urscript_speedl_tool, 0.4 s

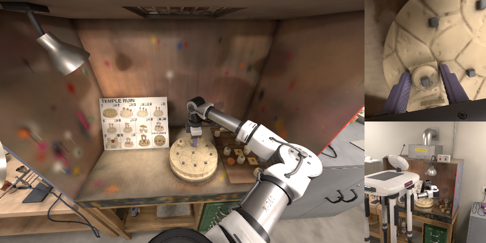R 63 483 470, 1 100 -1, 9 -1 -100, 44. Base. Head -2 36. Camera 1434, 0 59 80, 100 0 0

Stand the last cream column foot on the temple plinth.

speedl(in_tool([0.060, 0.033, -0.104, 0.00, 0.04, 0.02]), a=5)
rq_move(152)
set_base([0.000, 0.000, 0.000])
set_head([0.00, 0.00])
